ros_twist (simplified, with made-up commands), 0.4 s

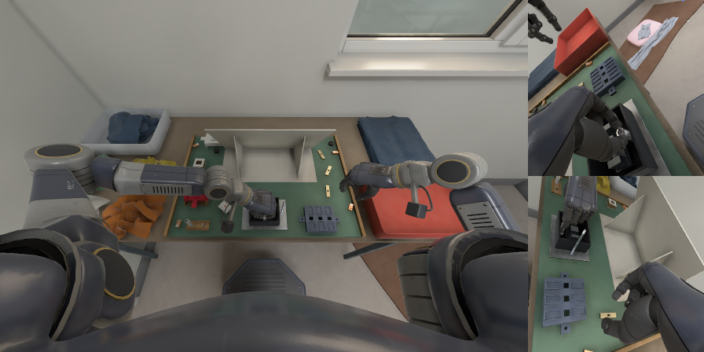R 341 -268 987, 0 0 -100, 57 82 0, 18, tips 15 24 125, 16 70 126, 6 43 74, -10 40 66, -21 39 59. L 304 -2 880, -1 -2 -100, 0 100 -2, 2, tips 15 -35 124, 16 -59 126, 7 -45 63, -10 -43 56, -22 -42 51. Base. Head 0 58. Camera 101 -1 1473, 53 0 -85, 0 -100 0

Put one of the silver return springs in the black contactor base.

right_twist: {linear: {x: 0.000, y: 0.000, z: 0.000}, angular: {x: 0.00, y: 0.00, z: 0.00}}
right_gripper: {position: 0.017}
right_thumb: {thumb_x: 0.000, thumb_y: 0.000, thumb_z: 0.000}
right_index: {index_x: 0.000, index_y: 0.000, index_z: 0.000}
right_middle: {middle_x: 0.000, middle_y: 0.000, middle_z: 0.000}
right_ring: {ring_x: 0.000, ring_y: 0.000, ring_z: 0.000}
right_little: {little_x: 0.000, little_y: 0.000, little_z: 0.000}
left_twist: {linear: {x: 0.000, y: -0.002, z: -0.017}, angular: {x: 0.00, y: 0.00, z: 0.00}}
left_gripper: {position: 0.000}
left_thumb: {thumb_x: 0.000, thumb_y: 0.000, thumb_z: 0.000}
left_index: {index_x: 0.000, index_y: 0.000, index_z: 0.000}
left_middle: {middle_x: 0.000, middle_y: 0.000, middle_z: 0.000}
left_ring: {ring_x: 0.000, ring_y: 0.000, ring_z: 0.000}
left_little: {little_x: 0.000, little_y: 0.000, little_z: 0.000}
cmd_vel: {linear: {x: 0.000, y: 0.000}, angular: {z: 0.000}}
head: {pan: 0.00, tilt: 0.00}
